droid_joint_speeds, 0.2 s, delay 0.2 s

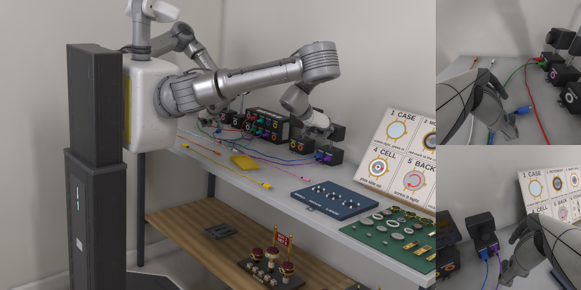R joints 102 78 -107 117 -133 52 -41, 646 -280 146, 40 42 -81, 72 -70 0, 22, tips 15 24 122, 17 77 124, 7 47 80, -11 44 71. L joints 101 44 -118 105 -110 89 22, 596 268 40, 57 14 -81, 27 -96 3, 21, tips 15 -25 122, 17 -77 123, 7 -47 80, -11 -43 71. Torso joints 636. Base. Camera -718 -1358 655, 60 73 -32, 78 -62 6

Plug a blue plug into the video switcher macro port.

[0.00, 0.00, 0.00, 0.00, 0.00, 0.00, 0.00, 0.79, 0.000, 0.000, 0.000, 0.000, 0.000, 0.000, 0.000, 0.000, 0.000, 0.000, 0.000, 0.000, -0.02, 0.14, 0.02, 0.01, -0.08, -0.18, -0.05, 0.92, -0.004, -0.010, -0.002, 0.001, 0.016, -0.002, 0.000, 0.000, -0.005, 0.000, 0.000, 0.000, 0.000, 0.000, 0.000, 0.00]
